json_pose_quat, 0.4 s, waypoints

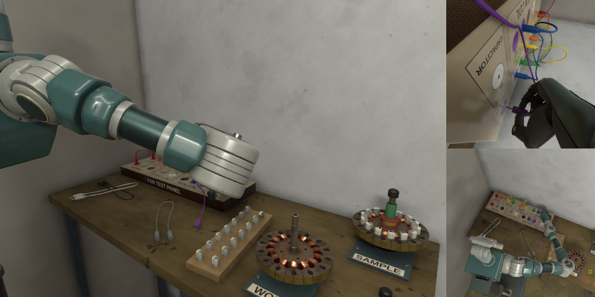R 605 -277 70, 81 -29 -51, 37 93 6, 2, tips 18 34 106, 19 57 108, 7 45 63, -10 43 56, -22 42 51. Base. Camera -244 -690 439, 84 47 -28, 48 -88 -3
{"arm": {"position": [0.605, -0.277, 0.070], "rotation": [0.491, 0.175, 0.850, -0.069], "gripper": 0.002, "thumb": [0.018, 0.034, 0.106], "index": [0.019, 0.057, 0.108], "middle": [0.007, 0.045, 0.063], "ring": [-0.010, 0.043, 0.056], "little": [-0.022, 0.042, 0.051]}, "base": [0.000, 0.000, 0.000]}

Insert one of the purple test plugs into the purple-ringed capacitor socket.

{"arm": {"position": [0.604, -0.277, 0.061], "rotation": [0.488, 0.174, 0.852, -0.071], "gripper": 0.000, "thumb": [0.019, 0.039, 0.104], "index": [0.020, 0.052, 0.105]}}
